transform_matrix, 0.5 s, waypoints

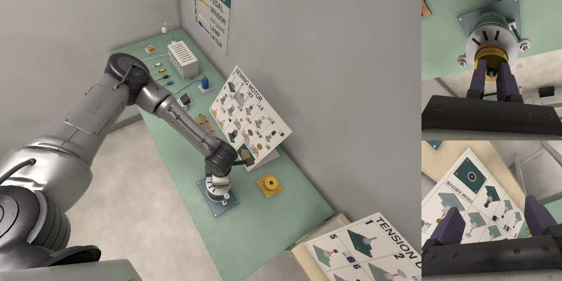R 326 -512 1108, 18 1 -98, -71 69 -13, 94. L 388 186 1044, 0 0 -100, -67 -74 0, 20. Base. Head 45 61. Camera 206 46 1732, 34 34 -88, 71 -71 0
right matrix: -0.675 -0.715 0.182 0.326 -0.726 0.688 0.007 -0.512 -0.130 -0.127 -0.983 1.108; gripper: 0.094
left matrix: 0.740 -0.672 0.001 0.388 -0.672 -0.740 0.002 0.186 -0.001 -0.002 -1.000 1.044; gripper: 0.020
base: 0.000 0.000 0.000
head: 0.787 1.066

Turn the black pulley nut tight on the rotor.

left matrix: 0.963 0.271 -0.002 0.388 0.271 -0.963 0.001 0.186 -0.002 -0.002 -1.000 1.045
